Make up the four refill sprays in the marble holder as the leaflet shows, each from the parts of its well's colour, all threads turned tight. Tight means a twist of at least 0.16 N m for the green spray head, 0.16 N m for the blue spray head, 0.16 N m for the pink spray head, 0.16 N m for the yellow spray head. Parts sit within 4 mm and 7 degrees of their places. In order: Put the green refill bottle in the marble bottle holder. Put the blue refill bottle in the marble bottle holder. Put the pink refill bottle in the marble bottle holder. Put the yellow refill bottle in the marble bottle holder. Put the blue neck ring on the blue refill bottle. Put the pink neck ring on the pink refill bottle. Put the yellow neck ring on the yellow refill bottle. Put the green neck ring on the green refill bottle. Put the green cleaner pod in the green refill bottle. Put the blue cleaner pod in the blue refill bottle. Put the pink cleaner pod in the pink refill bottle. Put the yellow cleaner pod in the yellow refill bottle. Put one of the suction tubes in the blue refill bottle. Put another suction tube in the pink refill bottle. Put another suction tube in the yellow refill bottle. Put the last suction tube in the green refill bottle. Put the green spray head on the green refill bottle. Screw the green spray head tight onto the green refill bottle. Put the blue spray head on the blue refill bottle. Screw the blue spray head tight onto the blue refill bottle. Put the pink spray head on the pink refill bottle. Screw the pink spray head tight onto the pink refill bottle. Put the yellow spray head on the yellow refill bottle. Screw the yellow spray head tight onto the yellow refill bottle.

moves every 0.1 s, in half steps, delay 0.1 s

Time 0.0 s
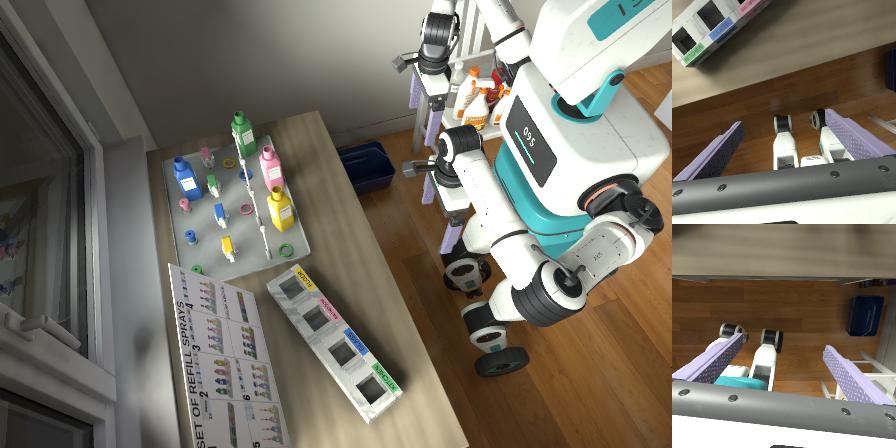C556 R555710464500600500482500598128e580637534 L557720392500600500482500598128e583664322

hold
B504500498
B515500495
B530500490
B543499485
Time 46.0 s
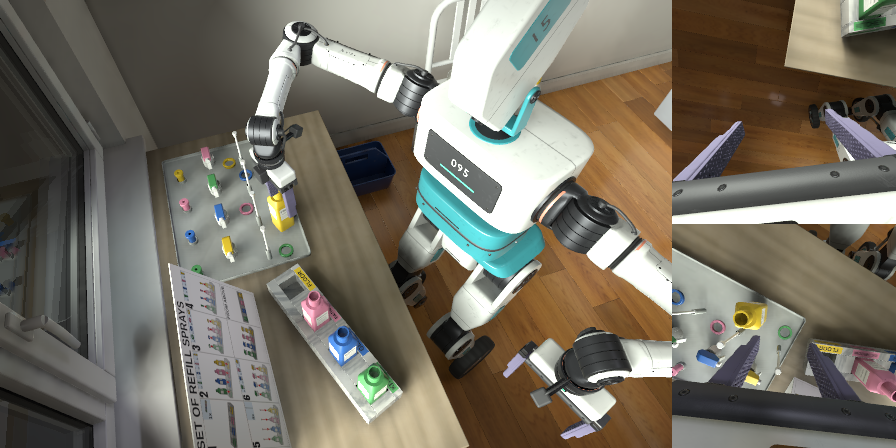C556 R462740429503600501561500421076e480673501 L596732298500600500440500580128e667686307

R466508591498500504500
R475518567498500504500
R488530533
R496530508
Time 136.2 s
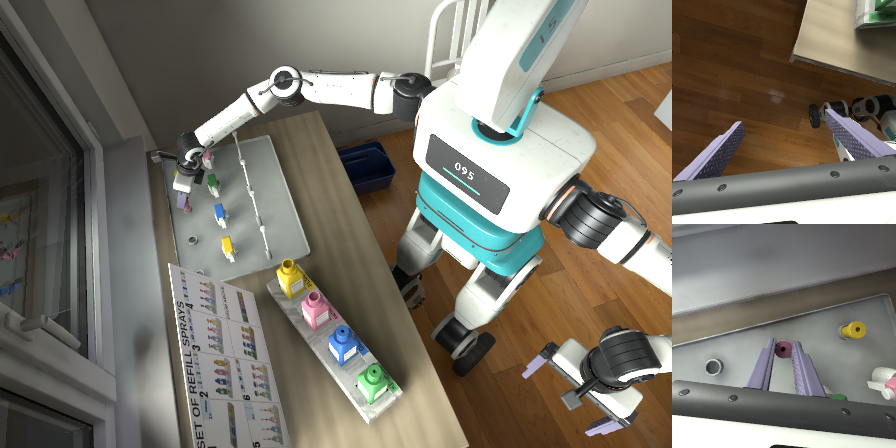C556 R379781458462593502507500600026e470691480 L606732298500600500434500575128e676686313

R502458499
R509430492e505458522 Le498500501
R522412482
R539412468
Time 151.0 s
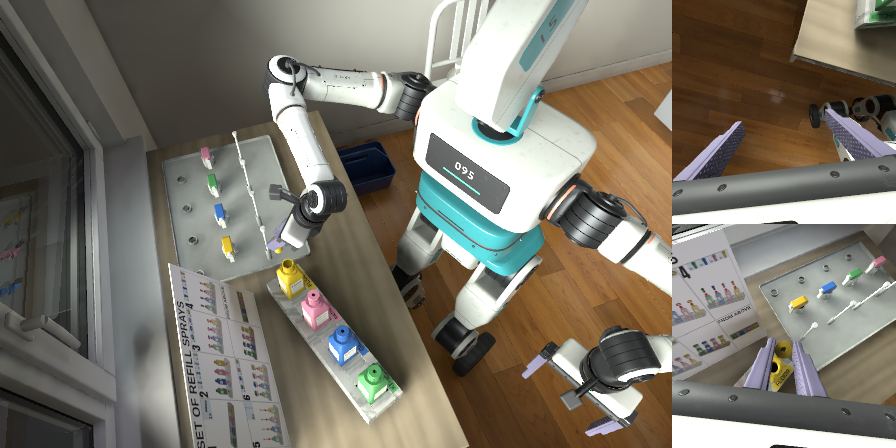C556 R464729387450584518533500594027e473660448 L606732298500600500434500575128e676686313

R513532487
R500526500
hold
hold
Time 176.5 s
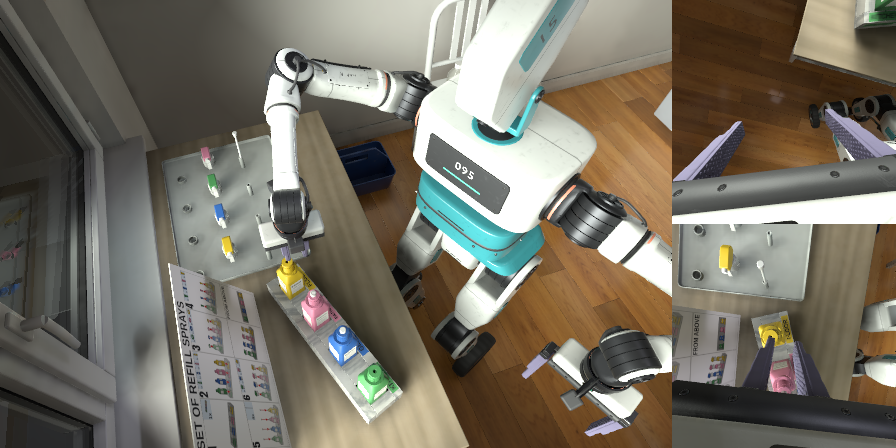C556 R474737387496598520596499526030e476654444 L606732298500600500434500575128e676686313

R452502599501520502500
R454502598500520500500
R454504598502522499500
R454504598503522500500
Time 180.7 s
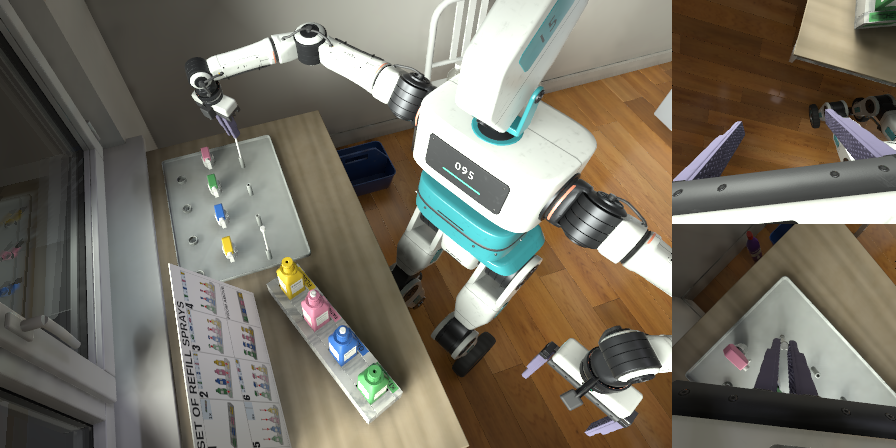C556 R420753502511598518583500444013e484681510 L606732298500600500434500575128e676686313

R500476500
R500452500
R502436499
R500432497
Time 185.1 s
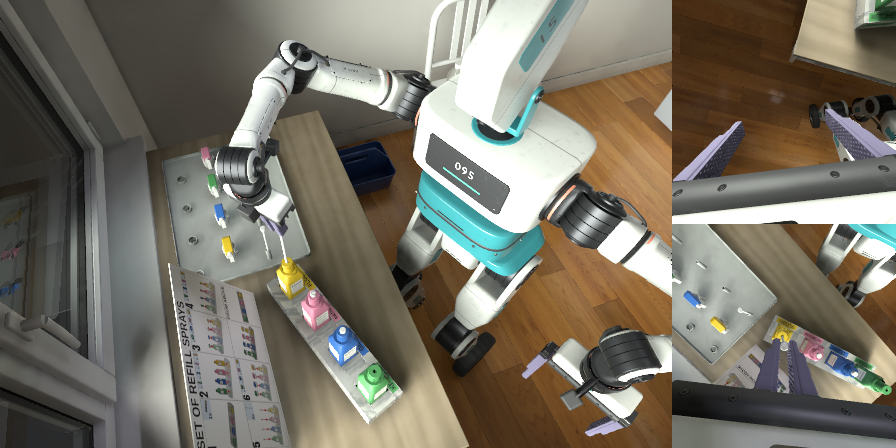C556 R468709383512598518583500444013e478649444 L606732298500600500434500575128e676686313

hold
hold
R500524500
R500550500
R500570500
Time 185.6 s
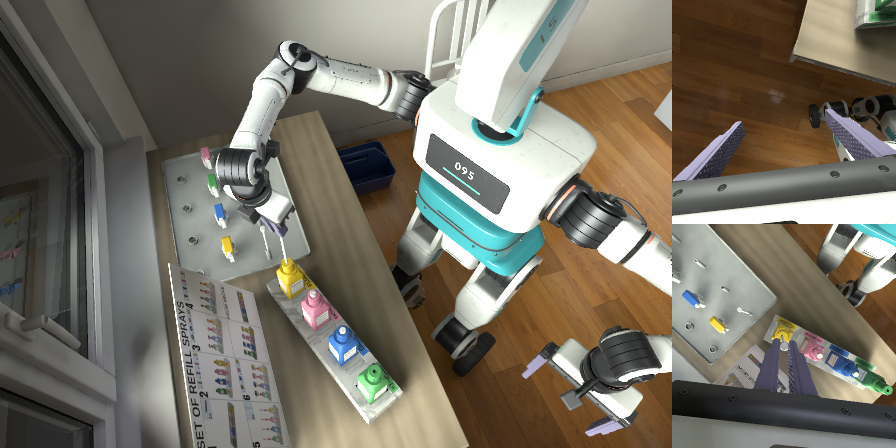C556 R469711383511598518583500444013e478650445 L606732298500600500434500575128e676686313

R500578500
R498584501
R500584500
R500578500e490528498
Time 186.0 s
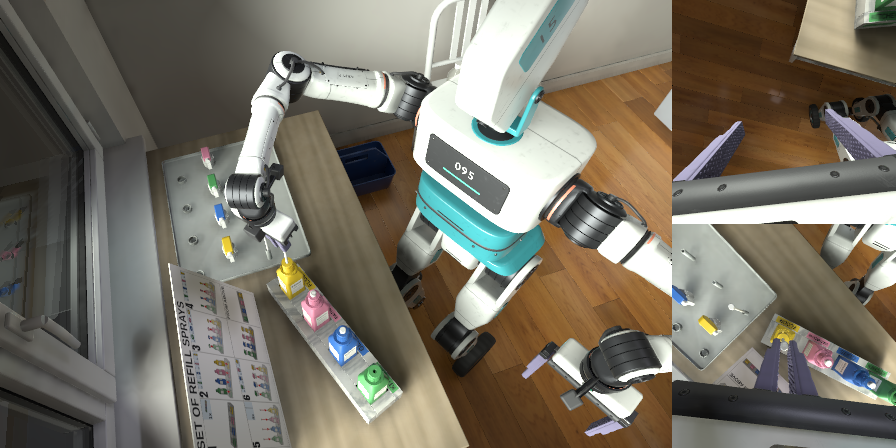C556 R468730384512598518583500445013e474659445 L606732298500600500434500575128e676686313

R500570500e492524496
R500550500e495518497
R500530500
R500514500
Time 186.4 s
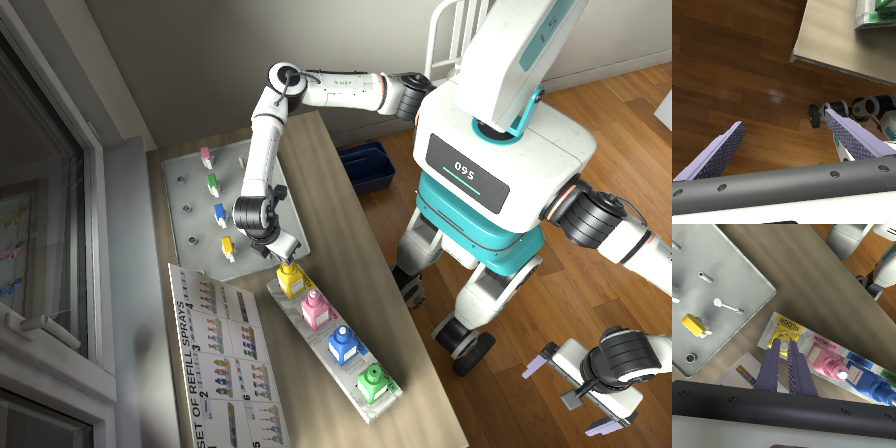C556 R469743384512598518583500444013e473663444 L606732298500600500434500575128e676686313

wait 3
R500500500500500500540
R500500500500500500540
R500500500500500500540
R500500500500500500540
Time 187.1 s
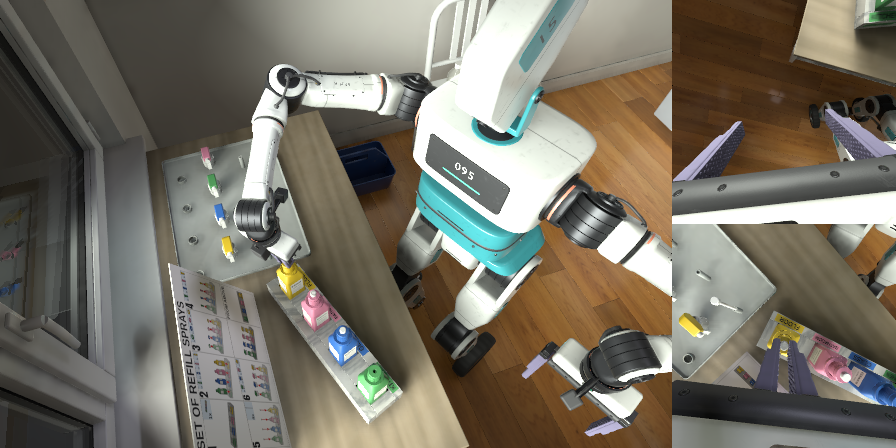C556 R468745384511598518583500444013e473663444 L606732298500600500434500575128e676686313

R500500500500500500540
R500500500500500500540
R500500500500500500524
hold
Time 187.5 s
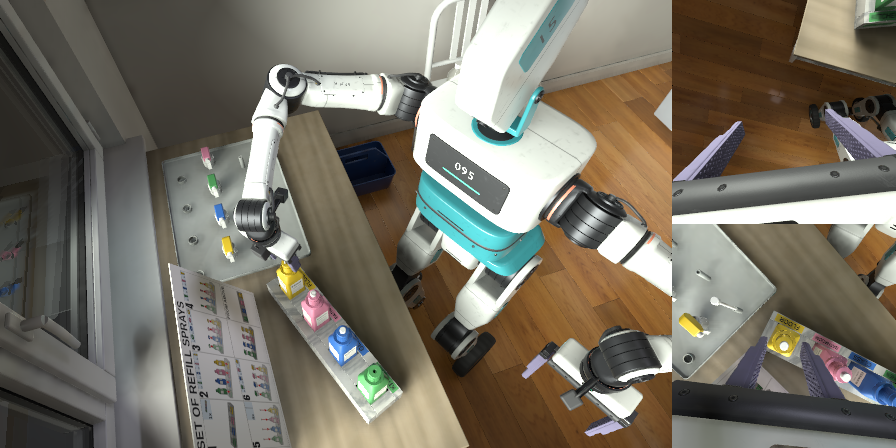C556 R468745384511598518583500444053e473663444 L606732298500600500434500575128e676686313

hold
hold
hold
hold
R500484500
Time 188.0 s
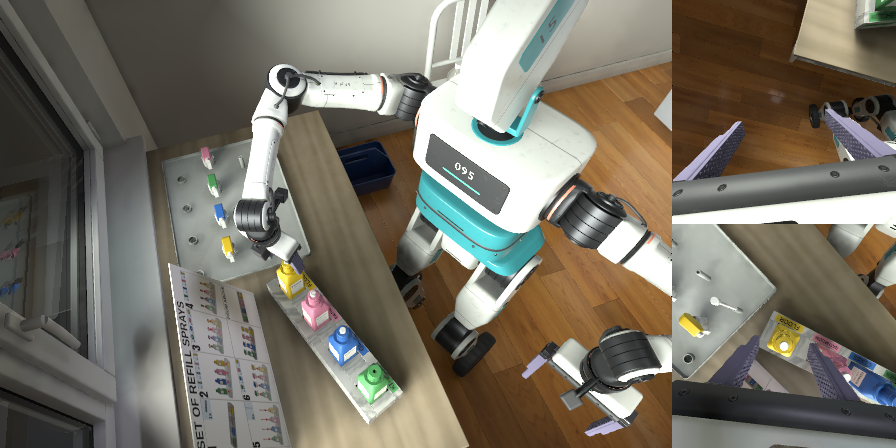C556 R468745384511598518583500444076e473663444 L606732298500600500434500575128e676686313

R498458501
R489454525500506500500
R477474563500516500500
R467496592499522498500
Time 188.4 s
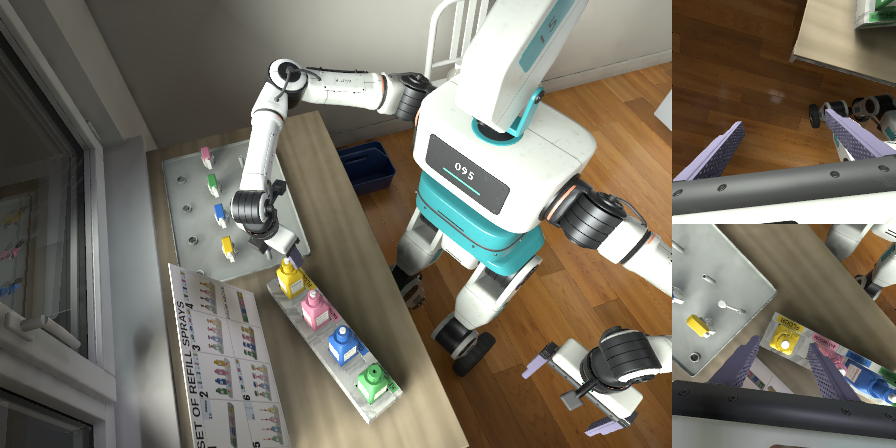C556 R467737387512598517581500442076e472660452 L606732298500600500434500575128e676686313

R462506602500524497500
R462508602502524499500e500506594
R464508600501522502500
R464508600501522502500
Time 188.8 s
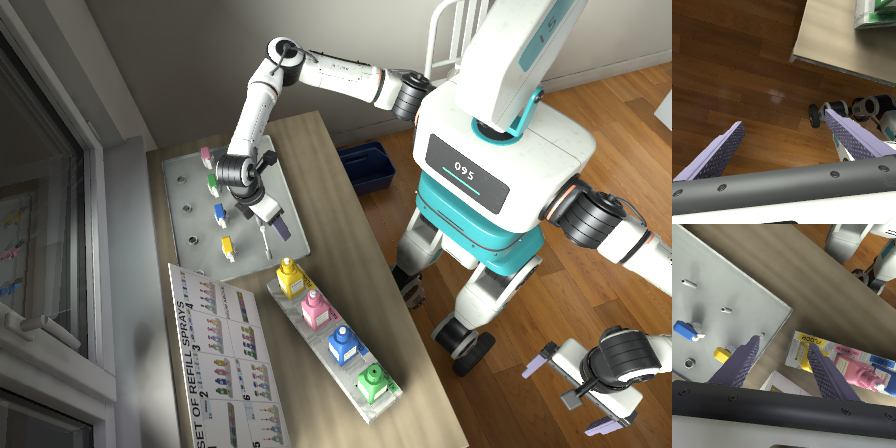C556 R460738407515598514571499429076e471662469 L606732298500600500434500575128e676686313

R462510602502524499500
R464510592502522499500
R472506573501516502500
R483504548501510502500
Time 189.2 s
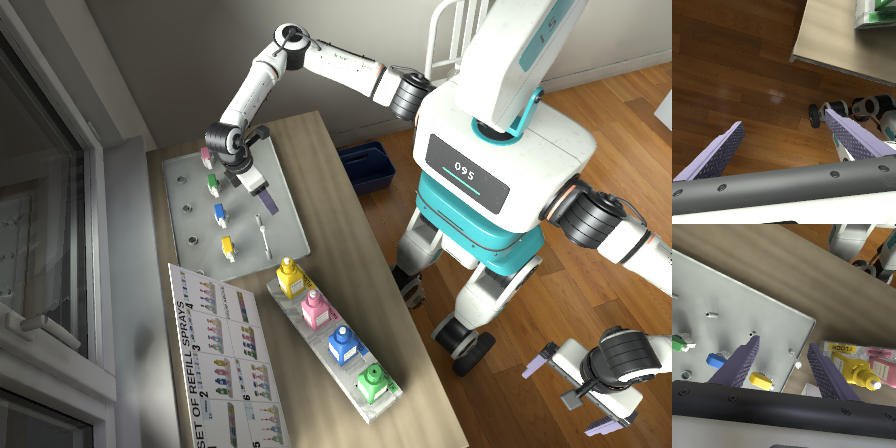C556 R452740429518598511557499418076e474667488 L606732298500600500434500575128e676686313

R493502519
hold
R500500500
hold
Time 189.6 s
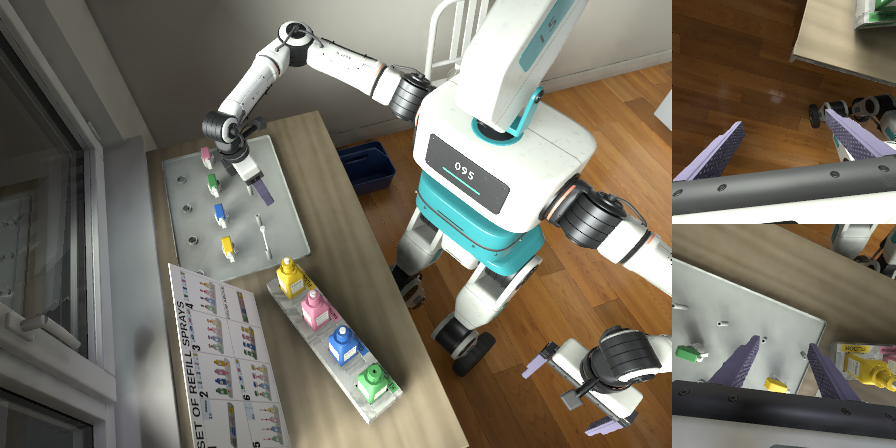C556 R450741435517598511554500416076e476669492 L606732298500600500434500575128e676686313

B500500505
B500500519
R500500497 B500500536
L503500500 B500500546
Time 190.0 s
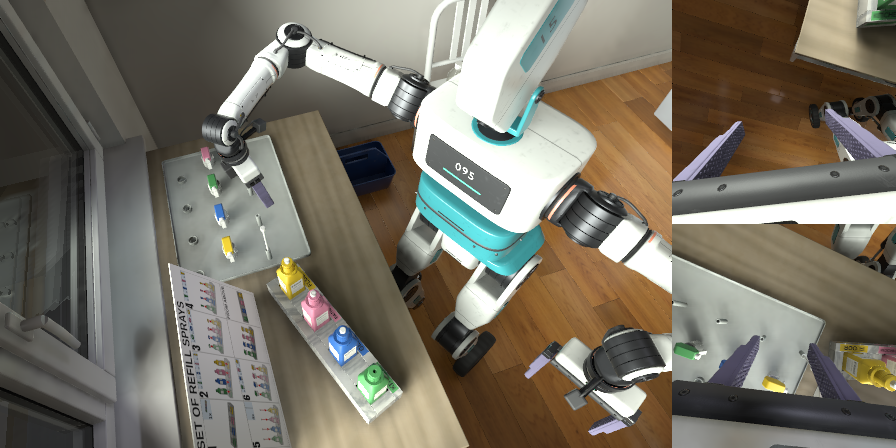C556 R449741432517598511556500417076e474669490 L609732299500600500432500573128e679686315

R500498497 L503500500 B500500544
B500500531
hold
R498502504 L497500500
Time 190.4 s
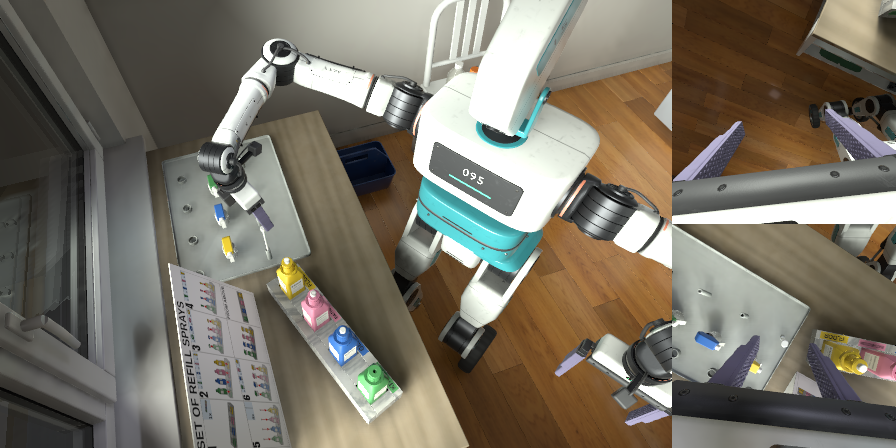C556 R450740412515598514566500425076e467669473 L625732301500600500423500564128e692687327

hold
hold
hold
R500498500500522500460
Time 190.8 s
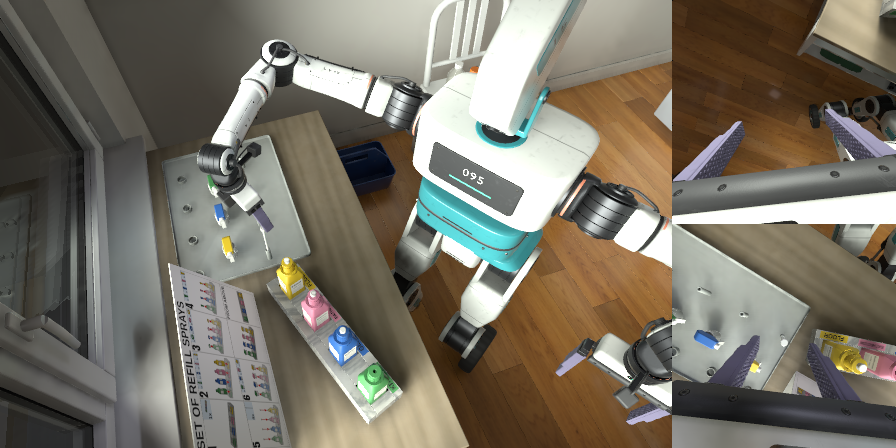C556 R450741414516598514566500425076e467669474 L624732301500600500424500564128e692686326

R500498500500548500460
R502496499500566500460
R502496499500576500500
R500502497500574500468
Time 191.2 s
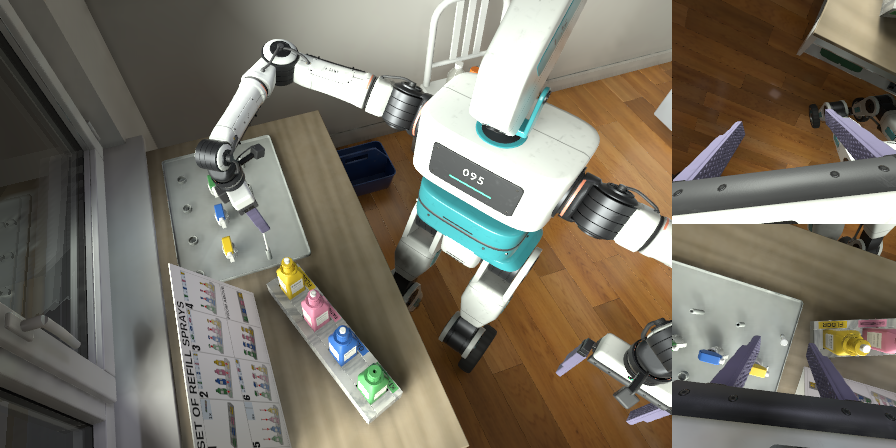C556 R450740413519598508539500408062e467670477 L624732301500600500424500564128e692686326

R500512497500566500500
R500524500500540500500
R498530501500514500500
R500520500
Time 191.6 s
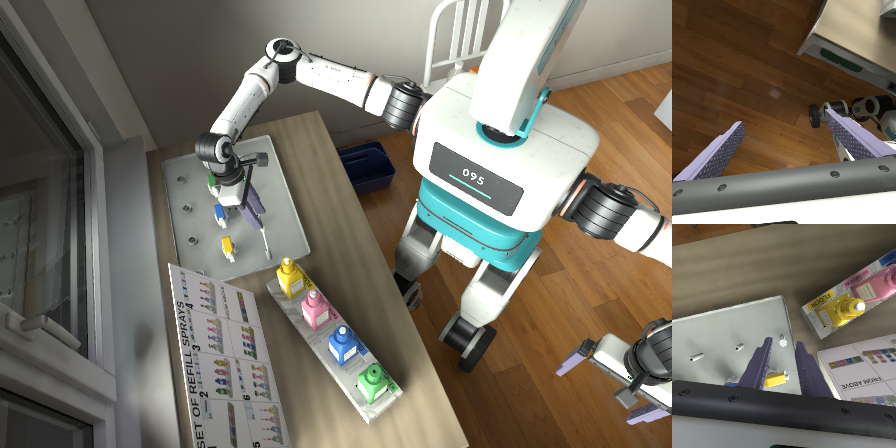C556 R450744413520598499493500400030e469673482 L624732301500600500424500564128e692686326

R500508500
hold
hold
hold
hold
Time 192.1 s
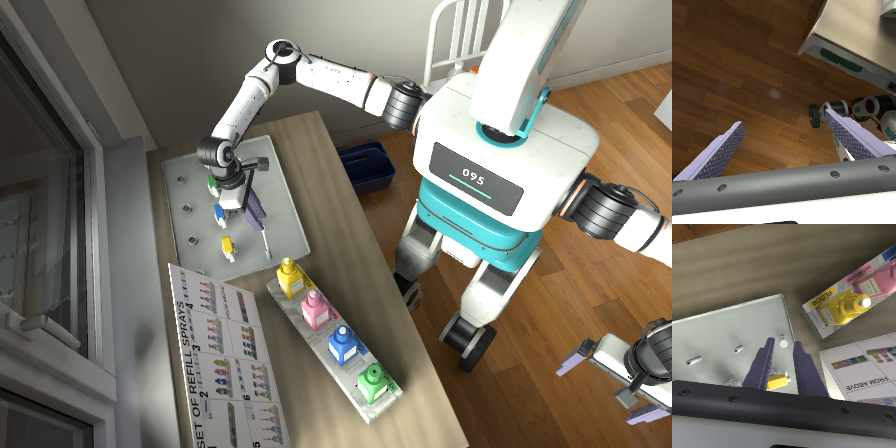C556 R450745413521598499493500400030e469674482 L624732301500600500424500564128e692686326

R500518500
R500536500
R501536502
R500526500
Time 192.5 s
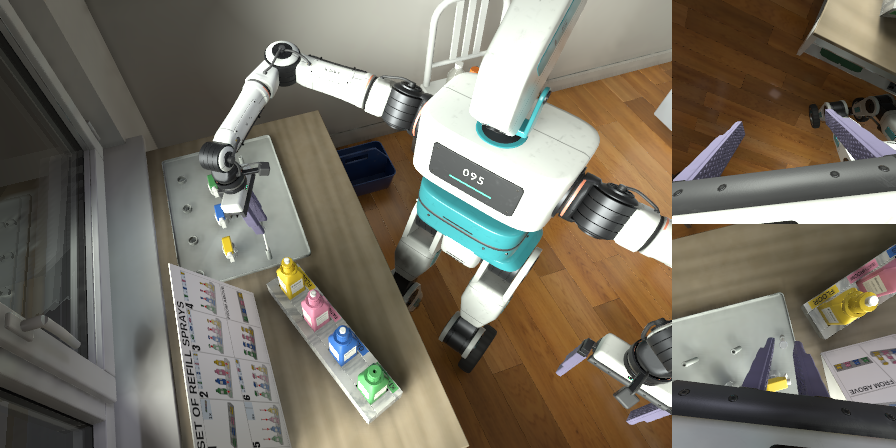C556 R450751413521598499493500400030e468675481 L624732301500600500424500564128e692686326

R500514500
hold
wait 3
R500500500500500500470
hold
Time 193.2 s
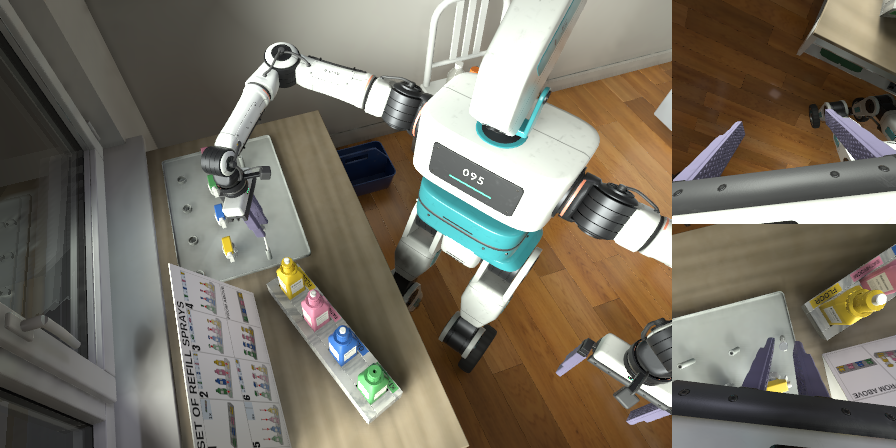C556 R450753413520598499493500400030e468675481 L624732301500600500424500564128e692686326

hold
hold
hold
hold
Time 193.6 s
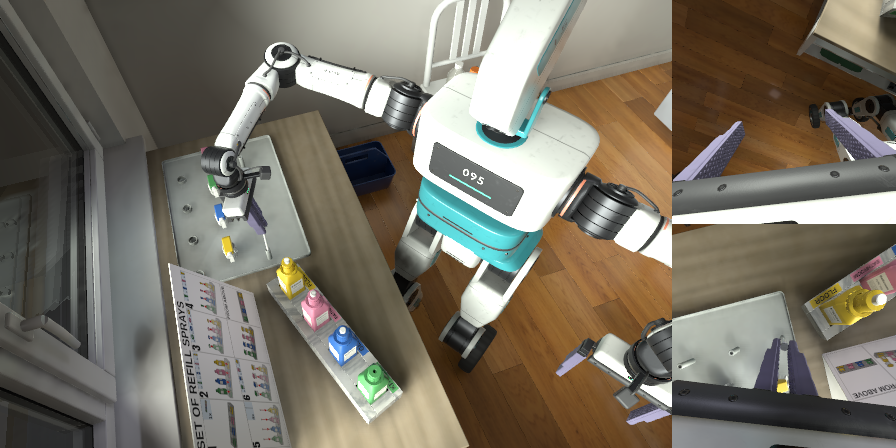C556 R450753413520598498493500400013e468675481 L624732301500600500424500564128e692686326

R500496500
R500474500
R500450500
R500436500
R500432500
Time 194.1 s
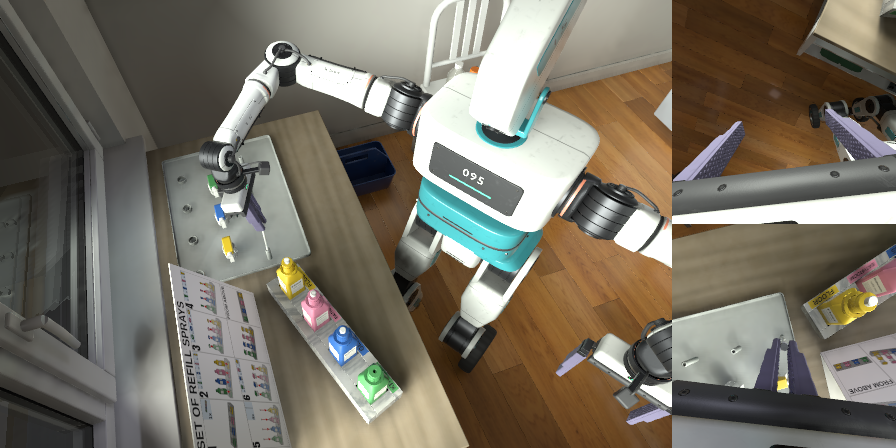C556 R450745413520598498493500400013e469674482 L624732301500600500424500564128e692686326

R500430500
R500430500
R500428500
R502428499
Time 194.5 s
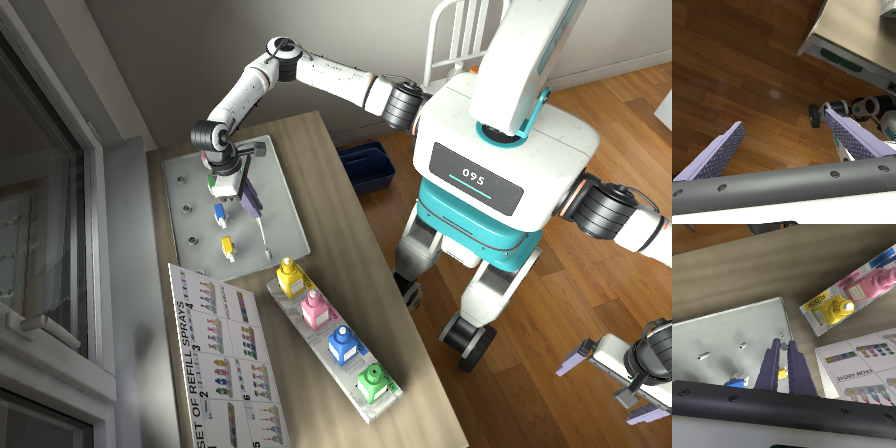C556 R450732413520598498493500400013e469671482 L624732301500600500424500564128e692686326

R503428497
R503428495e502468483
R511428485
R520428473502502499500
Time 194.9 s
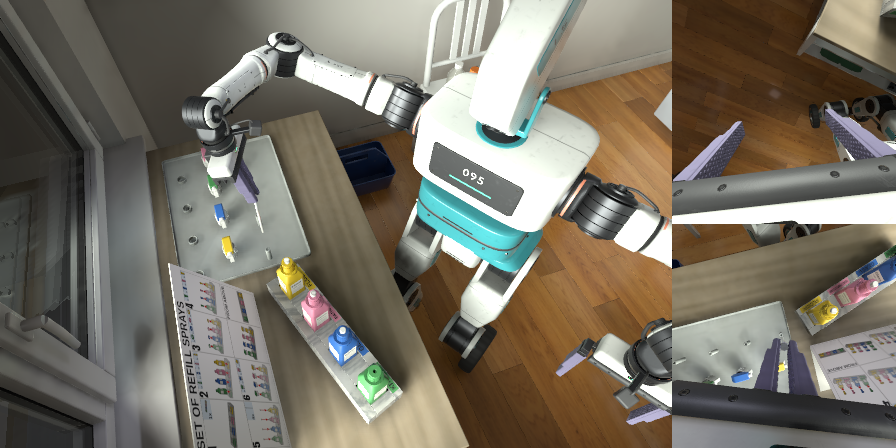C556 R450714412520598498493500400013e469664478 L624732301500600500424500564128e692686326

R534440454502506499500
R547454435500508500500
R557472422500510500500
R563484416499510498500e505466449
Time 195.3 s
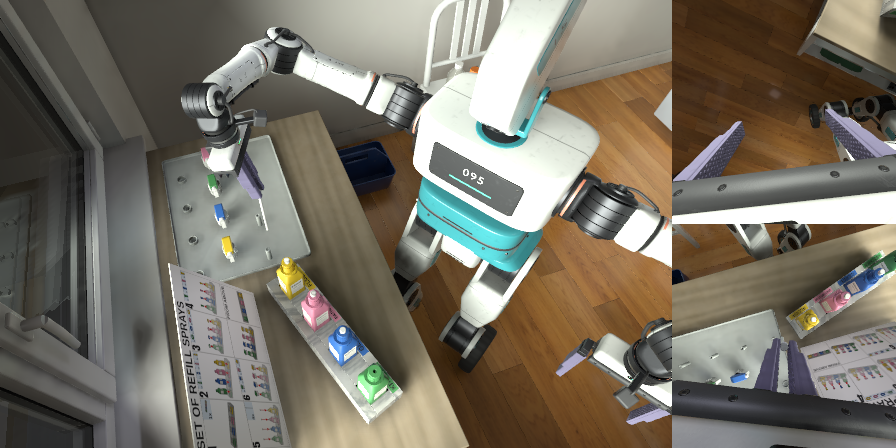C556 R459701401520598498488500401013e469657468 L624732301500600500424500564128e692686326

R565492412499510498500
R565490412499510498500
R565492412499510498500
R564492411497510500500
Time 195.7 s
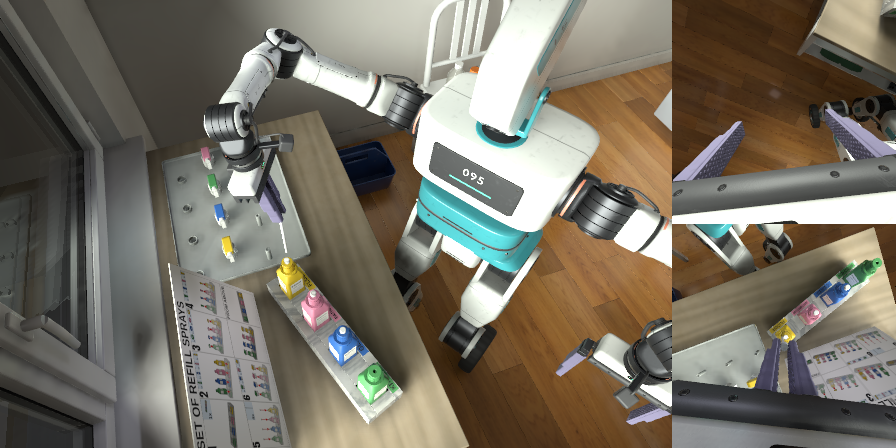C556 R471699384521598497482501402013e470651458 L624732301500600500424500564128e692686326

R565492412497510500500
R565490412500512500500e527472426
R565490412500512500500e533474424
R564490411497510500500e534480422
